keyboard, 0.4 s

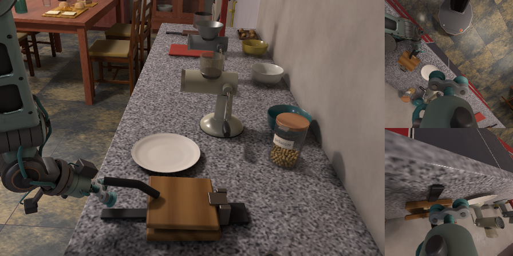R -155 494 543, 64 65 42, -56 2 83, 40. L -343 54 706, 0 100 0, -54 0 84, 40. Camera 544, 3 51 86, 100 -6 0

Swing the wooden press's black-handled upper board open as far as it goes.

R> d21 r35 w1
